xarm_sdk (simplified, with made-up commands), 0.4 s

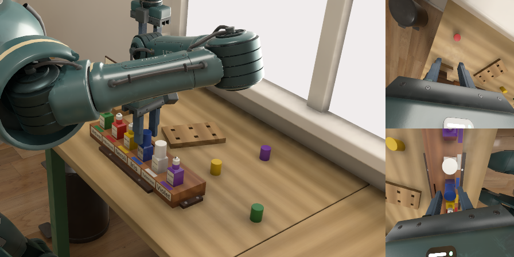R 344 -91 98, 0 1 -100, -97 -23 -1, 38. L 567 229 166, 0 0 -100, 23 -97 0, 40. Base. Camera -242 -943 699, 57 66 -49, 79 -61 7
right.set_servo_cartesian([344.4, -90.9, 98.3, -179.6, 0.7, -76.7])
right.set_gripper_position(290)
left.set_servo_cartesian([566.7, 228.7, 166.3, -179.9, -0.2, 13.4])
left.set_gripper_position(311)
base.move(0.0, 0.0, 0.0)

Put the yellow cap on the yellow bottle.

right.set_servo_cartesian([372.7, -110.4, 132.8, -179.7, 0.3, -46.9])
right.set_gripper_position(336)
left.set_servo_cartesian([566.3, 228.8, 166.3, -179.9, -0.2, 13.4])
base.move(-0.2, 0.0, 0.0)
